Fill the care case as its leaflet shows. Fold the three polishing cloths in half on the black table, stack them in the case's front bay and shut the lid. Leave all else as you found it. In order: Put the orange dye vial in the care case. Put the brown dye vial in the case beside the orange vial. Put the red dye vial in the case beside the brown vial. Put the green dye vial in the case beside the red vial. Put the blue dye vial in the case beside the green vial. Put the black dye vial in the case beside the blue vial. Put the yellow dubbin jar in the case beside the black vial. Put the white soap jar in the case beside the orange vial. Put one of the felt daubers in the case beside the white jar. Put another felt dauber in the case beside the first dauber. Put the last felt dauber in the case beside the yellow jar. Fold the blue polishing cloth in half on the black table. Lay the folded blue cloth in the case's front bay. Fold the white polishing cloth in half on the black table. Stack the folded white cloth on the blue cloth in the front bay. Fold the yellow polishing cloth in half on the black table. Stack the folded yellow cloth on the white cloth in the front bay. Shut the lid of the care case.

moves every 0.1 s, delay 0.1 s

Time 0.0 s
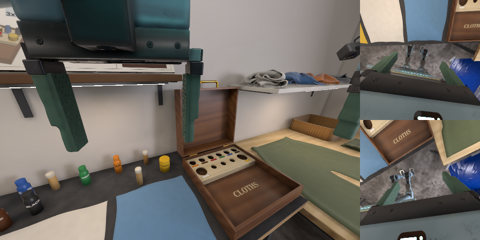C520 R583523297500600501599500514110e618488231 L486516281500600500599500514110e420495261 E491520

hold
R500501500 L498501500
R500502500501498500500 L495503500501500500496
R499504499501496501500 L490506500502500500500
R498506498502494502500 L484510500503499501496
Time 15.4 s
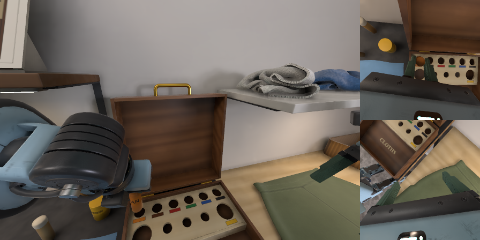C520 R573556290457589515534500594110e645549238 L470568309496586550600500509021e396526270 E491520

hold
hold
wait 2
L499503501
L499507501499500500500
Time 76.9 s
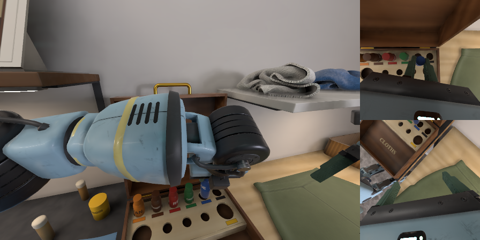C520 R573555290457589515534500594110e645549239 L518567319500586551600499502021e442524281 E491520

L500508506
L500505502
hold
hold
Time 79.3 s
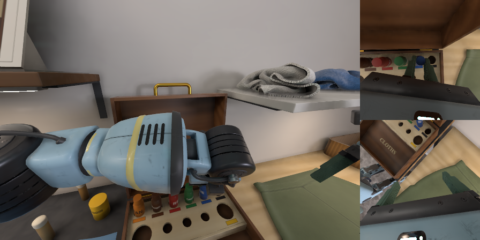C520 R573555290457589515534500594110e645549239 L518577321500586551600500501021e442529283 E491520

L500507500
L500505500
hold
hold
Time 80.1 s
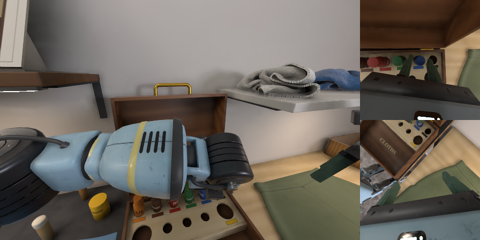C520 R573555290457589515534500594110e645549239 L518579321500586551600500501036e442530283 E491520

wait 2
L500495498
L500489495
L500482492499500500500
L499479488
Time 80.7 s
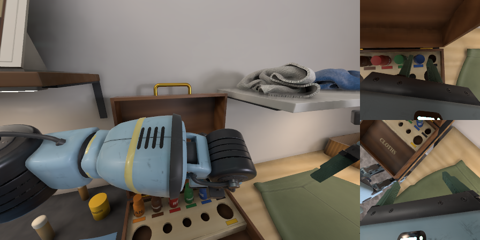C520 R573555290457589515534500594110e645549239 L518574319500586550600500501036e442527282 E491520

L492484486500499500500
L482490485500497500500e483488496
L468494486500496500500
L457496487500496500500
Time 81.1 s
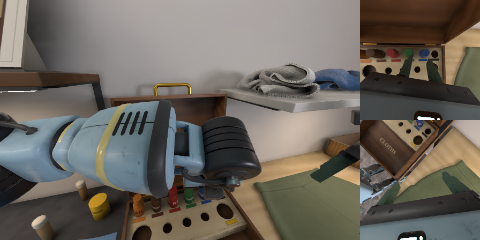C520 R573555290457589515534500594110e645549239 L510569312498586551600500505036e434523281 E491520

L450497487499496500500
L448498488499497500500
L451499488500497500500
L455500487500496500503
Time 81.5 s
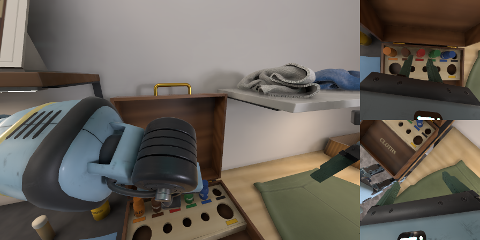C520 R573555290457589515534500594110e645549239 L488568307496586550600499510036e414523277 E491520

L457500488499496501500
L458500488499496501500
L458500488500496500500
L458500489500496500500e463502477
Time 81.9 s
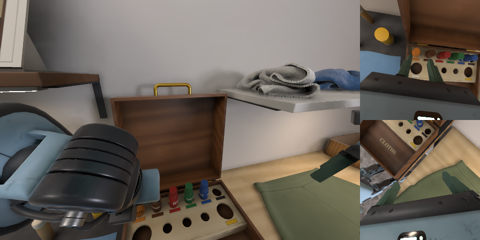C520 R573555290457589515534500594110e645549239 L469568302493586550599499515039e396524269 E491520

L458500489499496500500
L459500489499497500500
L458500489500497501500
L458499489500496501503
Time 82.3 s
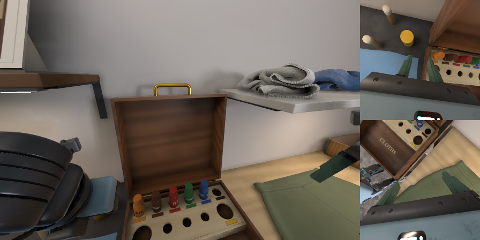C520 R573556290457589515534500594110e645550239 L451568297490586549598499520039e380527257 E491520

L458499489500496500500
L458500489500496500500e470509461
L458500489499496500500e473508459
L458500490499497500500
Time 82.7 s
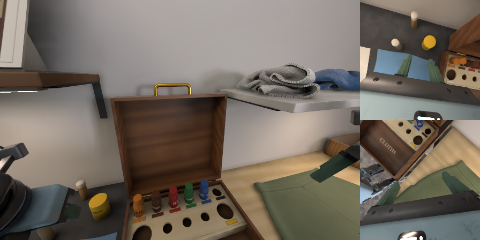C520 R573555290457589515534500594110e645549239 L432568292488587548596499526042e367532240 E491520

L458500490500497501500
L458500490500496501500
L458500490500496500500
L458500490500496500500
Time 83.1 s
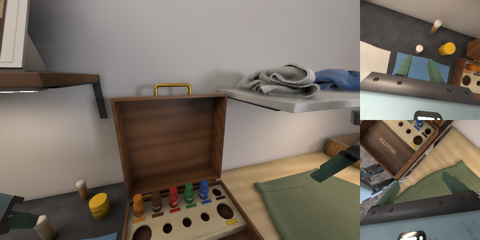C520 R573555290457589515534500594110e645549239 L413568288485587548595499531042e358539221 E491520

L458500489500496500500
L458500489500496500500
L457501489500496500500
L457501489500497501503
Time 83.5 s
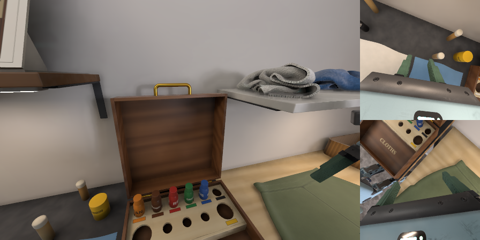C520 R573555290457589515534500594110e645549239 L395569283483587547593499536042e355546203 E491520

L457501490500497501500
L458501491500496500500
L458501493500496500500
L457502494500496501500e503510480
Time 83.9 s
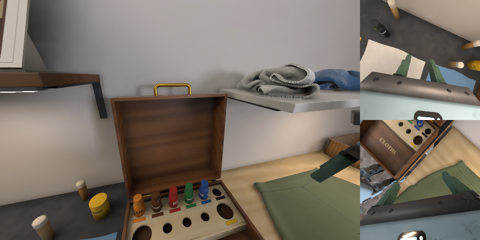C520 R573555290457589515534500594110e645549239 L376569279480587545591499541045e356550189 E491520

Re500497499 L455503495500496501500e503510483
L453503496500496500500e503507484
L453505497501496500500e504503488
L455509498500496501500e503503491
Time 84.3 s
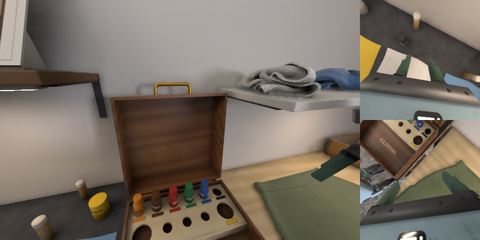C520 R574555290457589515534500594110e645548239 L358570277478587544589499546045e357552184 E491520

L462511500500497501500e502502496
L470513503500497500500e501501499
L479516511e499500506
L487518518
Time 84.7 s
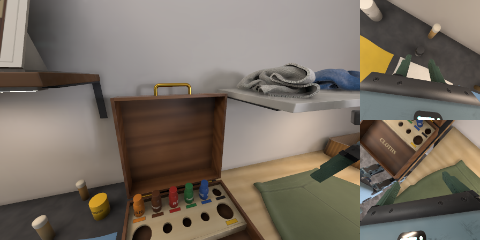C520 R573555290457589515534500594110e645549239 L342577279476587543587499550045e358554182 E491520

L493515516500500501500
L497510511
L499504505
hold
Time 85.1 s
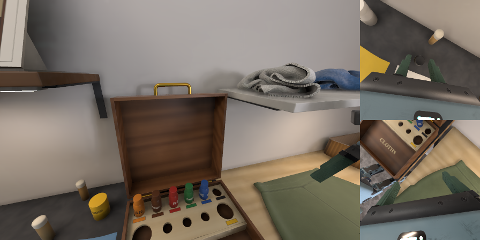C520 R573555290457589515534500594110e645549239 L340581284476587543587500550045e357553186 E491520

hold
L500500500
L500500500500500500496
hold
L499500499500500500496
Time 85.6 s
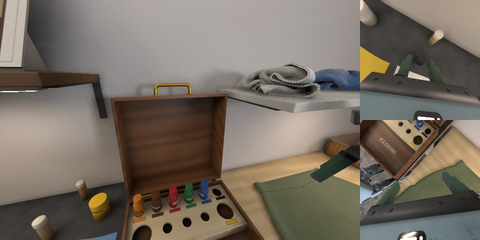C520 R573555290457589515534500594110e645549239 L340581284476587543587500550041e357553186 E491520

hold
L499500500500500500496
hold
L500500500500500500496
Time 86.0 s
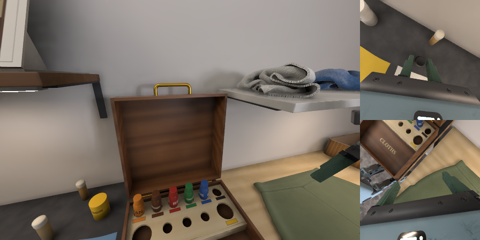C520 R573555290457589515534500594110e645549239 L339581284476587543587500550033e357553186 E491520

hold
L500500500500500500496
hold
L500500500500500500496
